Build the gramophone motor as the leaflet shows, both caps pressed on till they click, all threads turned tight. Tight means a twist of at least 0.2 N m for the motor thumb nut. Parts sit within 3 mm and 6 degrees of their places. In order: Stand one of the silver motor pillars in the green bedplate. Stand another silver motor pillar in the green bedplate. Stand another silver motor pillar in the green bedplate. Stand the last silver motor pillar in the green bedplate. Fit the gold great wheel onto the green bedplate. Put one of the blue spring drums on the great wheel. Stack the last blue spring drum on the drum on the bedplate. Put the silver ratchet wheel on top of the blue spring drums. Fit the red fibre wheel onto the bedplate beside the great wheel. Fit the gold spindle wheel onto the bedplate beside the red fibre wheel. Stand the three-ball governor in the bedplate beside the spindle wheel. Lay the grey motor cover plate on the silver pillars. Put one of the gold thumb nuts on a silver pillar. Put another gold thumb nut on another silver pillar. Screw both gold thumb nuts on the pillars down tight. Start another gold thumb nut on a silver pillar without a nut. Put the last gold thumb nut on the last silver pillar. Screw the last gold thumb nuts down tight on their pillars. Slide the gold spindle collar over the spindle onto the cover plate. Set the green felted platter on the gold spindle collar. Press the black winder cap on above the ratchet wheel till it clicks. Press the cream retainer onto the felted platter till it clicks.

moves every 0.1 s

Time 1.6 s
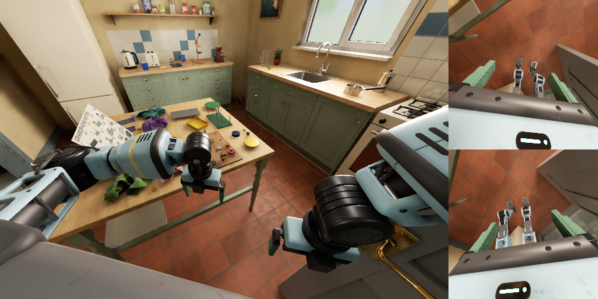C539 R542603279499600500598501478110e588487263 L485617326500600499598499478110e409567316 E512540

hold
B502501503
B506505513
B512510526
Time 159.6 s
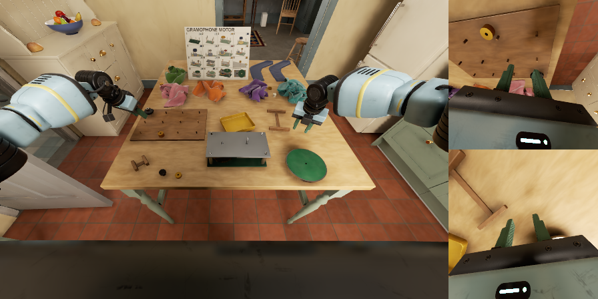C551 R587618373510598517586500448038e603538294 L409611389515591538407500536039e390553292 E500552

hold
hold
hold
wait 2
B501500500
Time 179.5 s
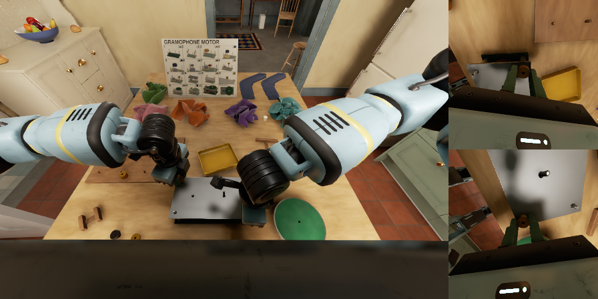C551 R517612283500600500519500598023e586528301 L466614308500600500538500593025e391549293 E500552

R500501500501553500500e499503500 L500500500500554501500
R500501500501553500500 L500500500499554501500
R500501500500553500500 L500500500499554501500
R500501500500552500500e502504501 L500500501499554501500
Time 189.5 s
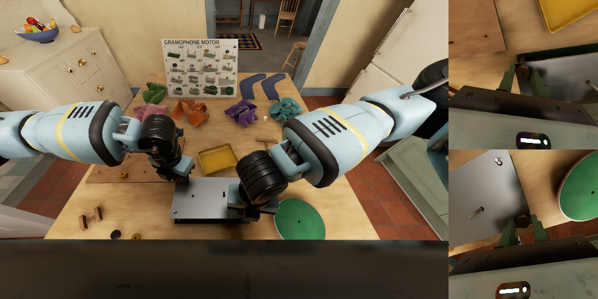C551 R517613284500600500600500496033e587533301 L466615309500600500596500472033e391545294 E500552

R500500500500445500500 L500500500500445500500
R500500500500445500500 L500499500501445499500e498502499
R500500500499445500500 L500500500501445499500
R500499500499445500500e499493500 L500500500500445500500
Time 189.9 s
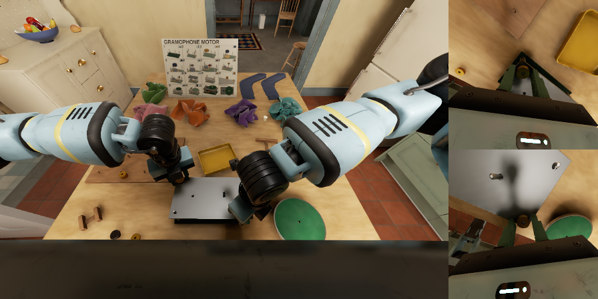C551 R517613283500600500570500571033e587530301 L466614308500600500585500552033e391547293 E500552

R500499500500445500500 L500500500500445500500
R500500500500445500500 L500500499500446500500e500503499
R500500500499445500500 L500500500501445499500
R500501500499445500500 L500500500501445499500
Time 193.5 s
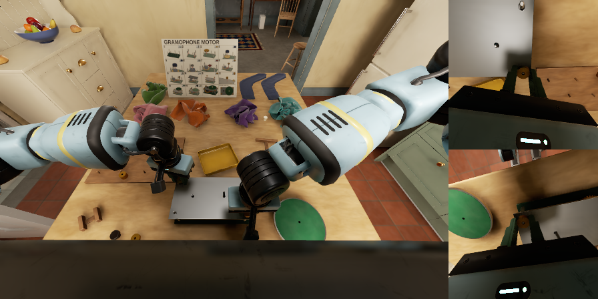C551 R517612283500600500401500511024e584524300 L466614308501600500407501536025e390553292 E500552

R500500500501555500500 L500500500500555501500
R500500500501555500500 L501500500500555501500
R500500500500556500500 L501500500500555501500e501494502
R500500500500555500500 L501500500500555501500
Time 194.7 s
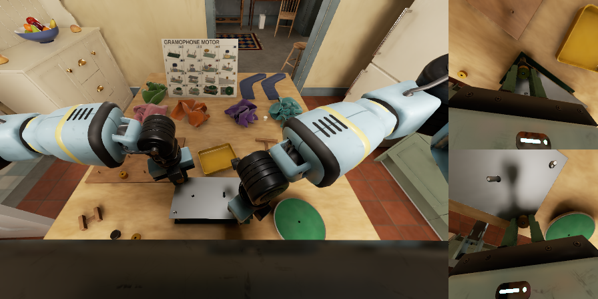C551 R517613284500600500586500551024e587531301 L466615308500600500596500528025e391547293 E500552

R500500500500555500500 L501500500499555501500
R500500500501555500500 L501500500499555501500
R500500500501556500500e501505501 L501500500499556501500e502494502
R500500500500555500500 L501500500500555501500
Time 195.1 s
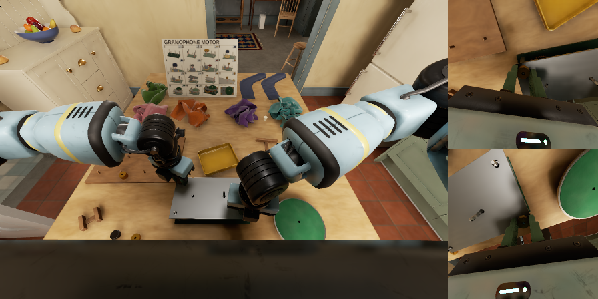C551 R517613284500600500595500470024e587533301 L466614308501600500585499448025e391545294 E500552

R500500500500555500500e502504500 L501500500500555501500
R500500500501555500500 L501500500500555501500
R500500500501543500500 L500500500500543501500
R500500500500521501500 L500500500500521501500
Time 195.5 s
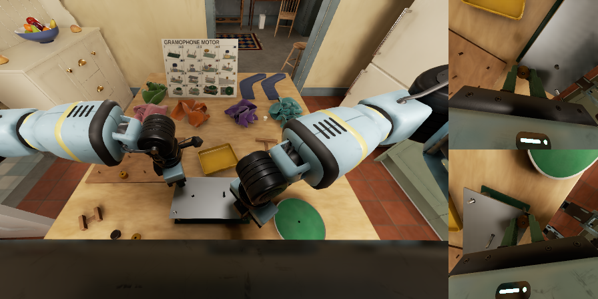C551 R517613284500600500555500416023e588535301 L466615308500600499533499406025e391544294 E500552

hold
hold
R500500500500500500510 L501500500501500500510
L501500500501500500508
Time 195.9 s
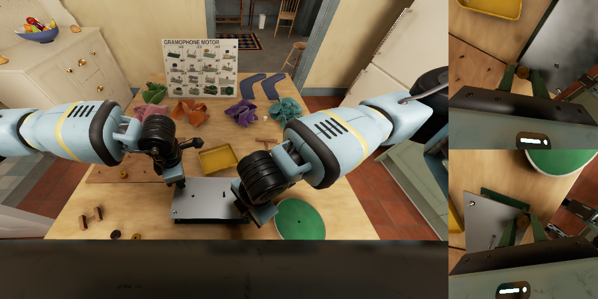C551 R517613284500600500553500415034e589536301 L466615308500600500531500405035e391544294 E500552

L500500500
hold
R500500500500496500500 L499500500500496500500
R500500500500476500500e497494501 L499500500500476500500e501499500
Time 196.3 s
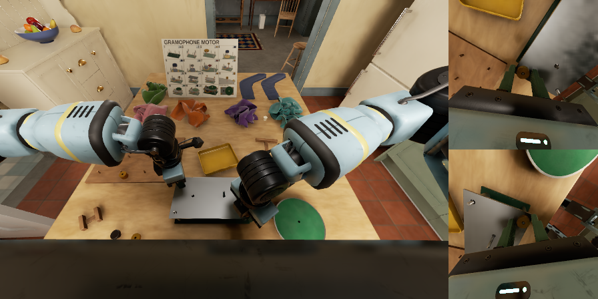C551 R517613284500600500559500419033e589536301 L466615308500600500538500407033e391544294 E500552

R500500500500456500500 L500500500500456500500
R500500499500447499500 L500500500500447500500
R500500500500445500500e497494500 L500500500500445499500
R500500500499445500500 L500500501501445499500
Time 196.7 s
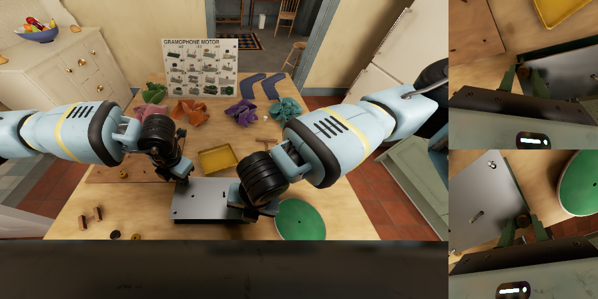C551 R517613283500600500599500486033e587533301 L466614308500600500592500462033e391545294 E500552

R500500500499445500500 L500500500501445500500e500502500
R500500500500445500500 L500500500500445500500
R500500501500445500500e497493500 L501500500500445499500
R500500500499445500500 L500500500500445499500
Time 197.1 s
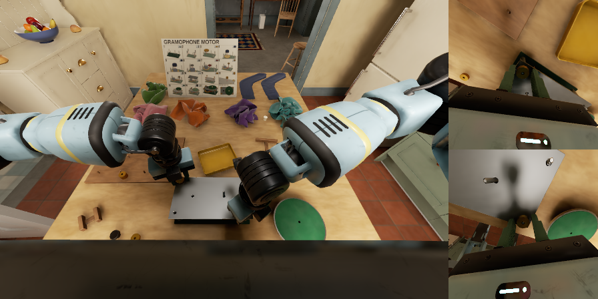C551 R517613283500600500577500564033e586530301 L466614308500600500590500543033e391547293 E500552

R500500500500445500500 L499500500500445499500e500502499
R500500500500445500500 L500500500501445500500
R500500500500445499500 L501500500501445500500
R500500500499445499500e495494500 L500500499500445499500
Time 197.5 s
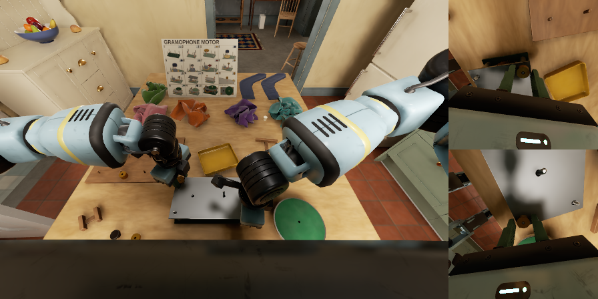C551 R517613283500600500505500600033e586529301 L466614308500600500529500596033e391549293 E500552

R500500500499445500500 L499500500500445499500
R500500500500445500500 L500500500501445499500
R501500500500445500500e498495500 L501501500501445500500e500503500
R500499500499445500500 L500500500500445500500
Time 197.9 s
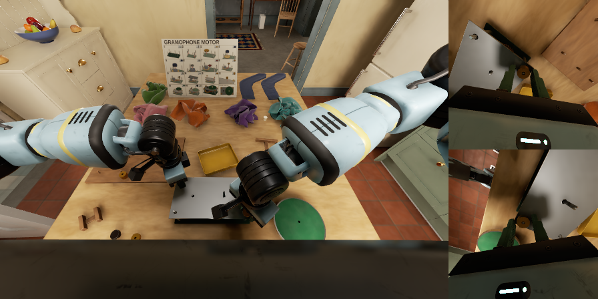C551 R517613284500600500430500571033e585527301 L466615308500600500449500586033e391551293 E500552

R500500500499445500500 L500500500500445499500
R500500500500445500500e499496500 L500500500500445499500
R500500500500445500500 L500500500500445500500e500503500
R500500500500445500500 L500500500500445500500
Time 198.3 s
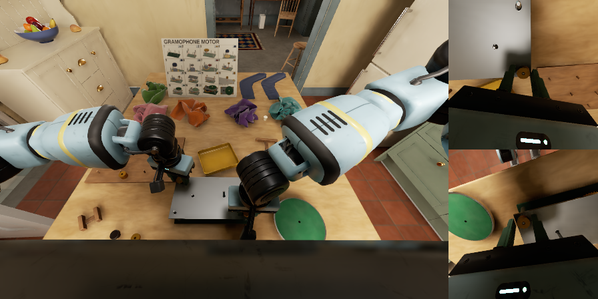C551 R517613283500600500400500496033e584525301 L466614308500600500402500520033e390553292 E500552

R500500501500445500500 L500500500501445500500
R500501500499445500500e499496500 L500501499500445500500
R500500500499445500500 L500499500501445499500e500504499
R500499500500445500500 L500500500501445499500
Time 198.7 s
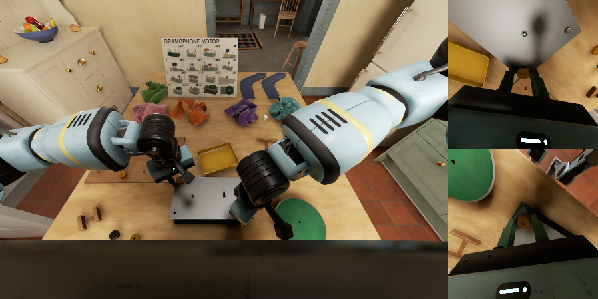C551 R517613283500600500436500423033e583523301 L466614308500600501419501441033e390556292 E500552

R500499500500445500500 L500499501500445500500
R500501499499445499500 L500502500499445500500
R500500500499449500500e498496499 L500500500500449500500e500504499
R500500501500468500500 L500500500501468500500
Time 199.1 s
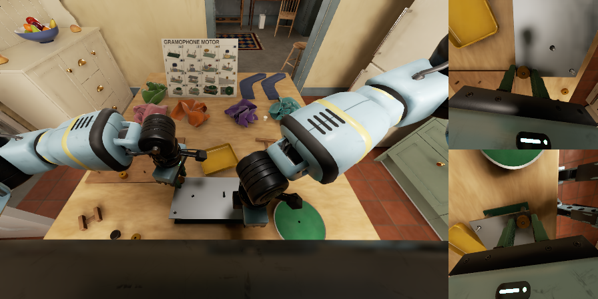C551 R517613283500600500501500400033e582522300 L466615308500600500477500403033e391559291 E500552

R500500500500489500500
R500500500 L500500499500498500500
R500500500500500500466 L500500500500500500467
hold
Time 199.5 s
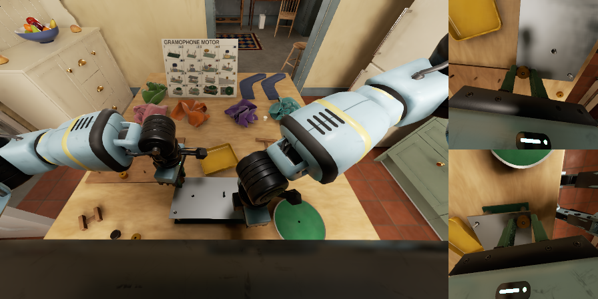C551 R517613284500600500512500401026e582521301 L466615308500600500487500401025e391559291 E500552

hold
hold
R500500500500504500500 L500500500500504500500
R500500500500523500500 L500500500500523500500
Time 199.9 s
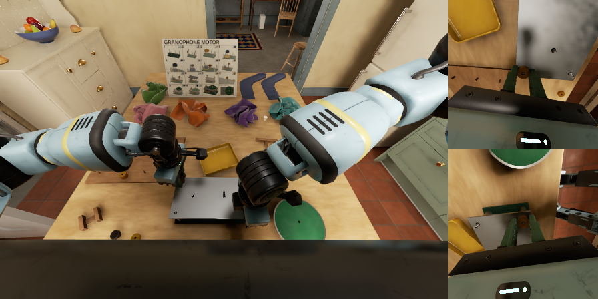C551 R517613284500600500505500400024e582522301 L466615308500600500480500402024e391559291 E500552

R500500500500544500500 L500500500499544500500
R500500500501554500500e502502500 L500500500499553500500e500492502
R500500500501555500500 L500500500499555501500
R500500500501555500500e500501500 L500500500500555501500
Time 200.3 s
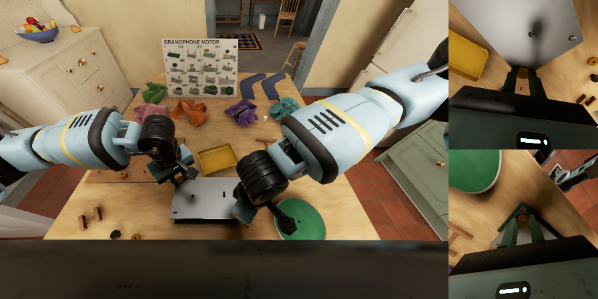C551 R517613283500600499432500427024e583523301 L466615308500600500416500445024e390556292 E500552

R500500500501555500500 L500500500500555501500
R500500500501555500500 L500500500500555501500
R500500500501555500500e502504501 L500500500500555501500
R500500500501555499500 L500500500500555501500e501493503
